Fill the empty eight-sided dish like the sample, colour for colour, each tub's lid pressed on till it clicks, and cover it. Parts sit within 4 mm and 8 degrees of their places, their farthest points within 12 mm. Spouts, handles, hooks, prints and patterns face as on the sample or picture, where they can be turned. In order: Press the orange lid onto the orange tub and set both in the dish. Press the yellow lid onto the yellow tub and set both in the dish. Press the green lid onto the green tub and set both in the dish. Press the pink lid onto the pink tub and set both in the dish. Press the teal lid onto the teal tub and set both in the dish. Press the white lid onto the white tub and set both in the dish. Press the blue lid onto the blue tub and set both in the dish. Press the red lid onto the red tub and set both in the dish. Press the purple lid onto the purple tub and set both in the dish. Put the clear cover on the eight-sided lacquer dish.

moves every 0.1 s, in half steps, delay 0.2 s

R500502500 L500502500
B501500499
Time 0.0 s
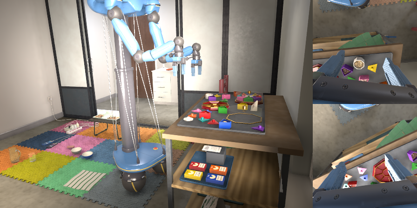C513 R539546663500600500566500575094e466512689 L582557738500600500566500575094e514521775

B504500496
B508500491
B513501487
B517501483
B521500480
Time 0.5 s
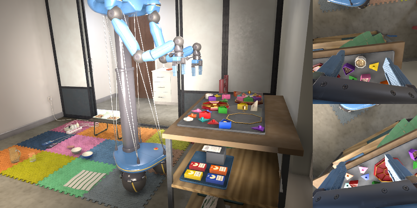C513 R538545660500600500567500574094e467512687 L583557734500600500567500574094e516521773

B523500476
B526501473
B529501470
B531500468
B532500466
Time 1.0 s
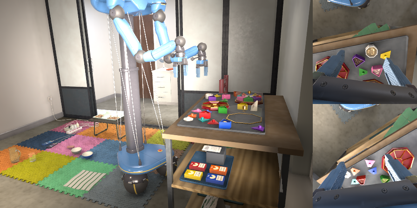C513 R539546646500600500573500569094e470512678 L590557716500600500573500569094e526521759

B534500466
B535501466
B534500465
B534499462
B534498462
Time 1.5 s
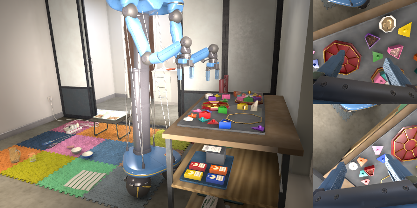C513 R545547621497600500582502558094e469515664 L604561683497600500581502558094e536522738

B533499465
B532501468
B531503470
B528503473
B524502476
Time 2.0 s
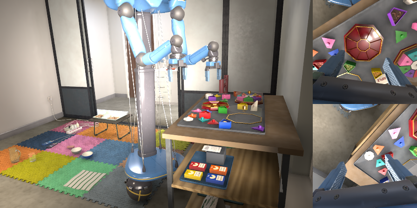C513 R530545598501600500588499547094e467516650 L597556653501600500588499547094e544522714

B521500478
B517499481
R488502500 B513499485
B509500490
B505501495
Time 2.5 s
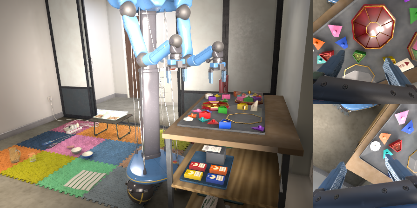C513 R526545581500600500592500538094e468515640 L598557630500600500592500539094e550522697

hold
hold
hold
hold
L491502495
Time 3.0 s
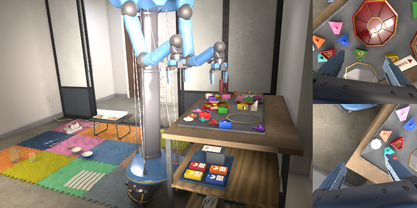C513 R527545580500600500593500537094e467515638 L600558627500600500593501537094e551522693

hold
hold
hold
hold
hold
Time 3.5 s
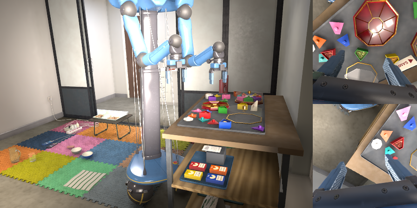C513 R526546579500600500593500537094e467515638 L599558626500600500593500537094e551522693

R482502504492504494500 L483504498500500500460
R468506506488510489500 L471516487500500500460
R441516510491518491500 L449532472500502500460
R415524517497522496500 L430544457
R397530521504522502500 L417550451
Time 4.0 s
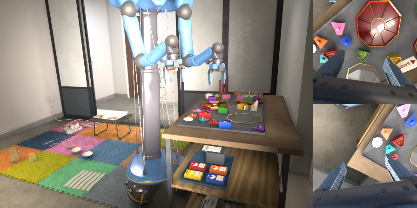C513 R522546581504600494595498532094e463518642 L596560625499600500593501537094e550523694

R390536522507522504500 L413554446500500500460
R390538522507524504500 L411554445498502499460
R389540524509524505500 L411554445498502499470
R389540524507522504500 L413552446
R390538522505522503500 L415552447
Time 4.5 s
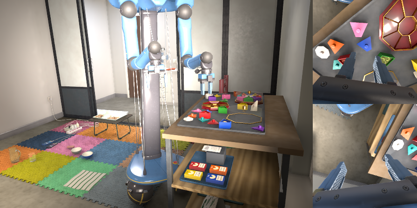C513 R498553587502600496599498513094e449523656 L577572613500600500593500536044e547522691

R395532520502522501500 L418552446
R404526516500522500500 L426548452500502500500
R426518512502518501500 L444536464
R454512506502512501500 L465522477
R478508500 L480510490
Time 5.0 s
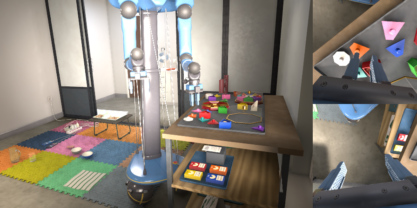C513 R469561593501600499599499489094e442524670 L554587598501600500594499535028e543520680

R489506499499502502500 L493504496
L497502501
hold
hold
hold
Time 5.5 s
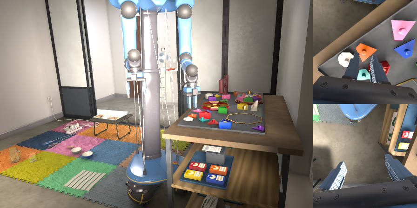C513 R465562594500600499599500485094e441524673 L551589596500600500594500535028e542519677

hold
R488506496 L494502499
R488506496
L494502499
hold
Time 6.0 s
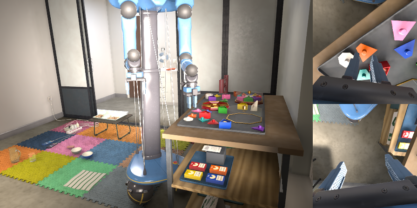C513 R465562594500600499599500485094e441524673 L551589596500600500594500535028e542519677

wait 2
L496524498
L495546497
R493504496 L496552498
L496548498500500500472
L497532501
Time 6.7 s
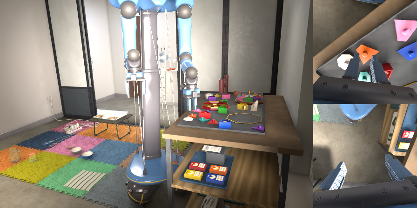C513 R465563594500600499599500485094e441524673 L550594595500600500594500535028e542518675

L496516503
L496506500
hold
hold
hold
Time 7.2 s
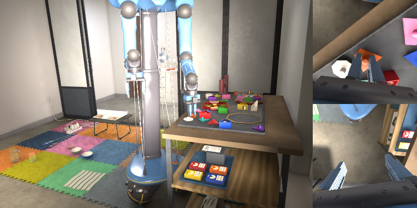C513 R465563594500600499599500485094e441524672 L550602595500600500594500535014e542517672

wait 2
L496484503
L496464503
L498444504
L503434508500498500500
L513442523502492501500
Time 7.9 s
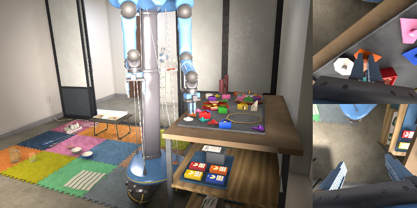C513 R465563594500600499599500485094e441524672 L550598595500600499594500535013e542518674

L529460540503486499500
L547480558501482498500
L562494572501480498500
L566502581500478500500
L566504581500478500500
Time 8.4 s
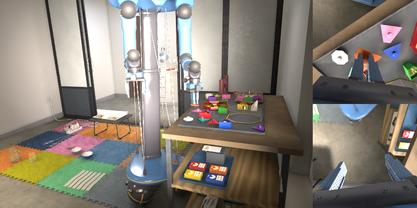C513 R465563594500600499599500485094e441524672 L558584603500600499590500544013e544521685

L564504580503480499500
L563502578503480499500
L563502578501478498500
L565502579502478496500
L567504580502478496500
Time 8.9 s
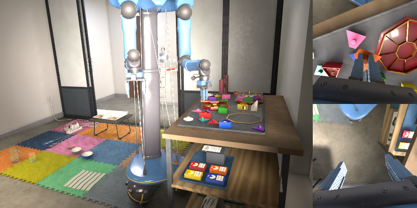C513 R465562594500600499599500485094e441524672 L577584625499600499579501561013e544524703

L565504579501478498500
L566504581501478498500
L568502582501478498500
L568504582501478498500
L569504581501478498500
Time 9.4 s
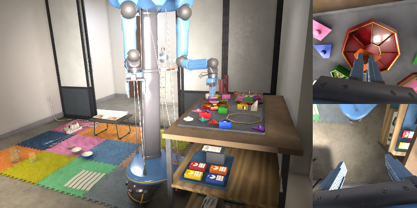C513 R465563594500600499599500485094e441524672 L594584645499600499567501575013e539524712

L567504580503478499500
L567504580503478499500
L569504581501480498500
L570502581501480498500
L569502581503478499500
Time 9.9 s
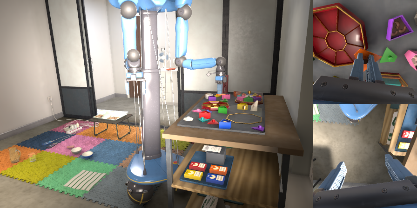C513 R465563594500600499599500485094e441524672 L615584669499600499548501588013e537524711

L569502581503478499500
L570502581501478498500
L575498582500478496500
L578494583500478496500
L581488587501478494500
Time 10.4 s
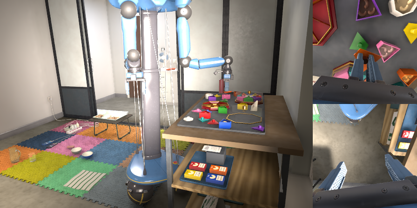C513 R465563594500600499599500485094e441524672 L635584690499600499530501596013e547524707

L584482586502478492500
L585478584502478492500
L584474577501478489500
L580468568502480488500
L564464551502484488500
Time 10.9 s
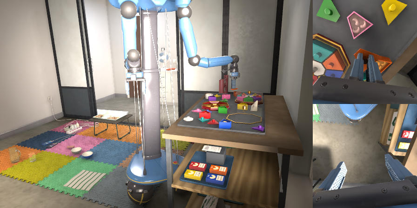C513 R465563594500600499599500485094e441524672 L653584711500600500511500599013e566521709

L548460534503488486500
L537460519
hold
hold
hold
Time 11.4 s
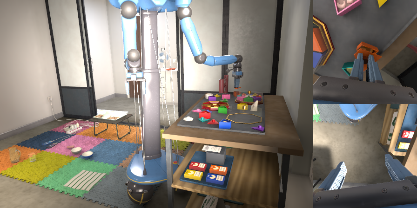C513 R465562594500600499599500485094e441524672 L664584724500600500496500600013e576517713

hold
hold
L532456508
L534456509
hold
hold
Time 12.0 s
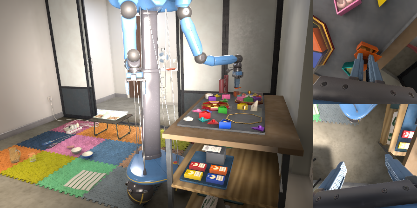C513 R465563594500600499599500485094e441524672 L665584724500600500496500600013e576517713

L534472509
L537486510502500483500
L537486510501500480500
L540478509
L541470508
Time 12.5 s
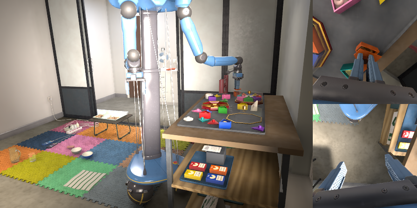C513 R465563594500600499599500485094e441524672 L665589724500600500496500600013e578517713

L545464510504500479500
hold
hold
hold
hold
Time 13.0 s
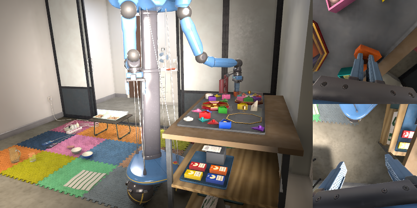C513 R464563594500600499599500485094e441524672 L665594724500600500496500600013e578516713

L551454511
L553460511
L553460511
hold
L555452511
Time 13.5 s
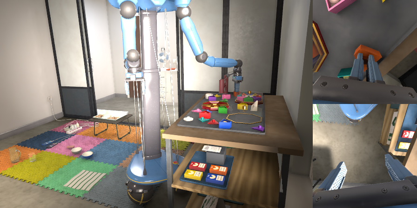C513 R464563594500600499599500485094e442524672 L664594724500600500496500600014e579516713

L553446511
hold
R496502498
hold
hold
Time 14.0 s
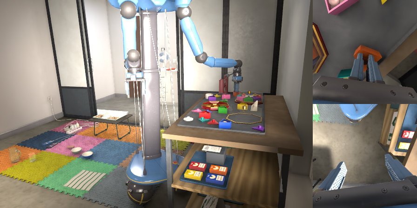C513 R464563594500600499599500485094e441524672 L664594724499600500496500600013e578516713

L551432511
L545416510504498479500
L537396506502498483500
L527386500501498485500
L511390483500490487500
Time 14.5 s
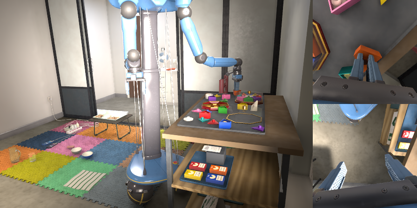C513 R465563594500600499599500485094e441524672 L664590724499600500495500600013e577517713

L495406461502480488500
L479436440501472489500
L464464425498468490500
L453480417499466493500
L444488417498466495500
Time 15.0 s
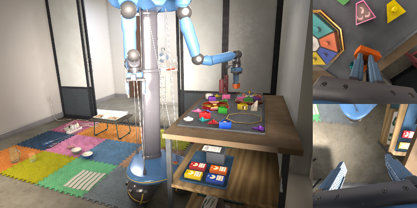C513 R464562594500600499599500485094e441524672 L659575715499600500482500598013e570520710

L437494418498468495500
L429498420499468497500
L422502424498466499500
L422504428498466499500
L420506432498466499500
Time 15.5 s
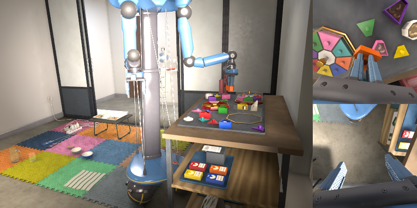C513 R465563594500600499599500485094e441524672 L642575692500600501452499588013e554523706

L414510435498468499500
L408512439499468502500
L404510441499466502500
L402510445500466500500
L403510448500468500500
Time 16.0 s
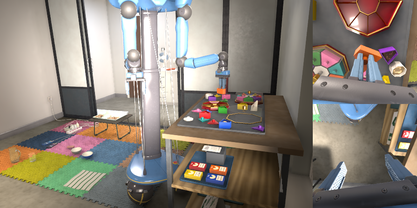C513 R465563594500600499599500485094e441524672 L618576672500600500425500566013e538524710

L407510454499468502500
L416508461499468502500
L437508474499474502500
L459506483499482502500
L478506491500490500500
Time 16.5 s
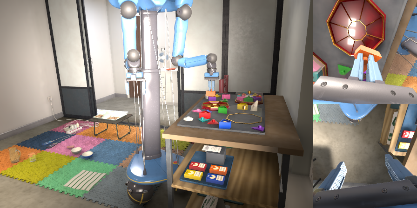C513 R464563594500600499599500485094e441524672 L597577662501600500410500543013e531522719

L488504496
L492504498
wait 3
L490504497
L488504496
L488504496
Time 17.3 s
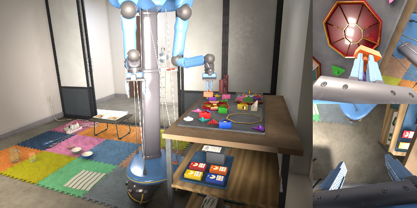C513 R465563594500600499599500485094e441524672 L592577660500600500406500535013e531522721

hold
L492504498
hold
hold
L493522496
L494540495497500501500
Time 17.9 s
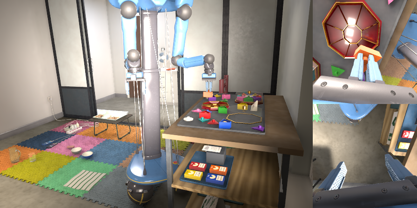C513 R465563594500600499599500485094e441524672 L591578659500600500406500535013e531522722

L494548495
L493548496
L492542498
L494532499
L494522499
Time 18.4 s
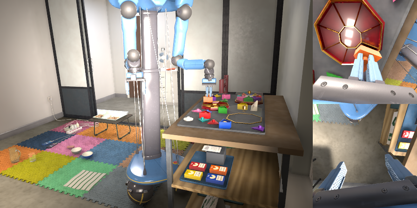C513 R465563594500600499599500485094e441524672 L591588659499600499406500535013e531522721

L492516498501500498515
L492512498
hold
L495504497
hold
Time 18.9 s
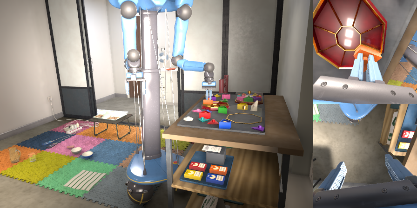C513 R465563594500600499599500485094e441524672 L591593659500600499406500535014e531522721

hold
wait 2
L494486499
L497472501500498500500
L512474506500496500500
L531484514500494500500
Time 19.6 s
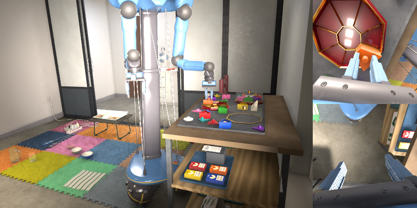C513 R465563594500600499599500485094e441524672 L591591659500600499406500535028e531522721

L555494524502492501500
L572500535503490499500
L581504548501488498500
L582506558501488498500
L576506571501488498500
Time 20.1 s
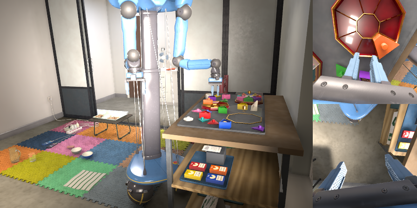C513 R464563594500600499599500485094e441524672 L606587665499600499404500528028e533523715

L565506579501488498500
L551508589501488498500
L538508596501488498500
L524508602502488501500
L510508607502488501500
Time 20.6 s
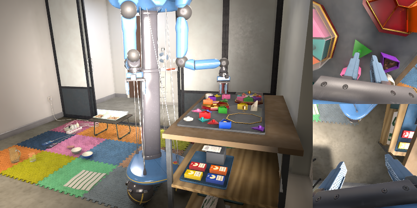C513 R465563594500600499599500485094e441524672 L625588686500600499401500517028e539524709

L496508608501488498500
L484508609501488498500
L475508600503488499500
L474506586503488499500
L477506562502490501500
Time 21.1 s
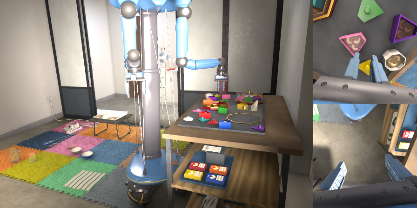C513 R465563594500600499599500485094e441524672 L627589712500600499400500507028e539524707

L482506540500494500500
L488504519
hold
hold
hold
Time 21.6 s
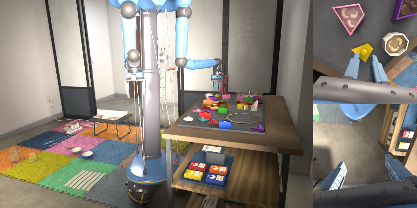C513 R465563594500600499599500485094e441524672 L623590726500600499400500500028e537524706

L495504504
L497516505
L499536506
L497550505
L495552504
L494540503500498500472
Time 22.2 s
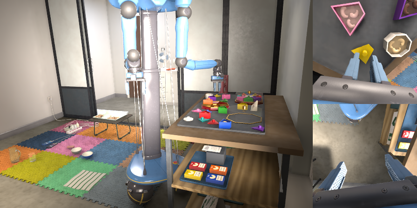C513 R464563594500600499599500485094e441524672 L624592726500600500400500500028e538524706

L495524504
L495512504501500498500
hold
hold
hold
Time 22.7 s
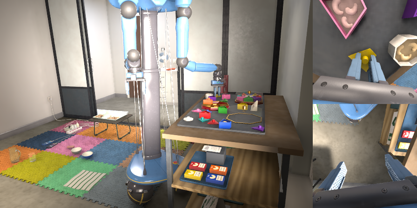C513 R465563594500600499599500485094e441524672 L624602726500600500400500499014e539524707

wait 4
L497502505
L499502506
hold
hold
hold
L494484503
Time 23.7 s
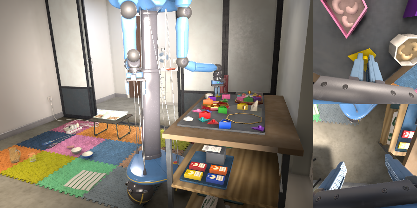C513 R465563594500600499599500485094e441524672 L624602726500600500400500499013e540524707

L495464502
L496446500500502500500
L497434494499506502500
L500436473499522502500
L505448451500542500500
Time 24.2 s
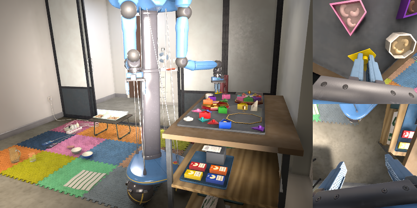C513 R465563594500600499599500485094e441524672 L624592726501600500400501501013e538524707

L509472426500564500500
L514494408497580501500
L516504400497588501500
L516506396498590499500
L517506394498592499500
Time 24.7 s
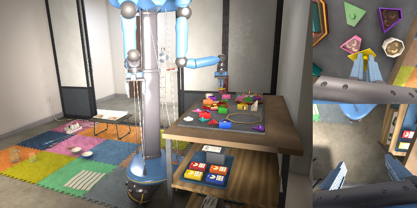C513 R464563594500600499599500485094e441524672 L628582707500600500415499552013e538524707

L517506394498592499500
L517504394498592499500
L517504394500590500500
L519502393498590499500
L520500391498590499500
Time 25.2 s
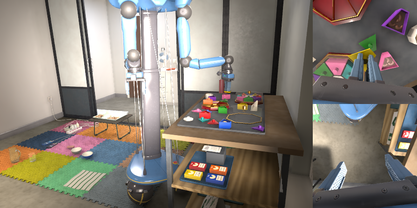C513 R465563594500600499599500485094e441524672 L633583679500600500485500599013e547524706

L522498392497590496500
L525492391498590495500
L526486389497590494500
L528480389495588493500
L531476392496586491500
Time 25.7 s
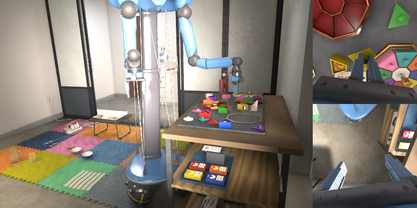C513 R465563594500600499599500485094e441524672 L639584650500600501565499576013e561521696

L531470401494578490500
L527466422492558489500
L524462445492536489500
L523460465490516488500
hold
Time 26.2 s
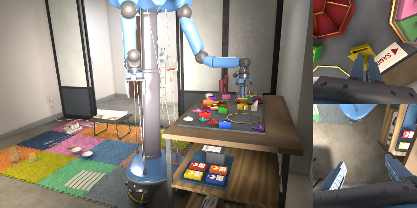C513 R465563594500600499599500485094e441524672 L643585628500600500598500518013e573515682

hold
L523458478490500488500
L523458478
L524460476
L525472473489500487500
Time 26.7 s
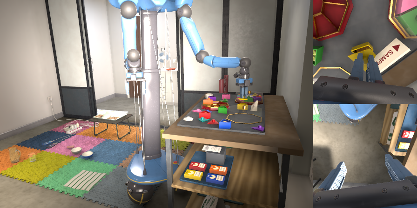C513 R465563594500600499599500485094e441524672 L643585627500600500599500514013e574514680

L527482469
L529484470488500485500
L532478469
L533468467
L535458466486500484500
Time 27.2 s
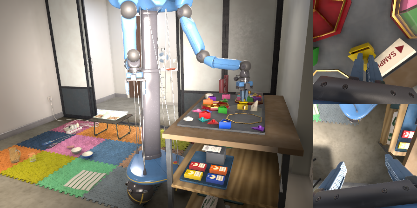C513 R465563594500600499599500485094e441524672 L643591626500600500599500514013e575513679

L536450465
hold
hold
hold
L542446463
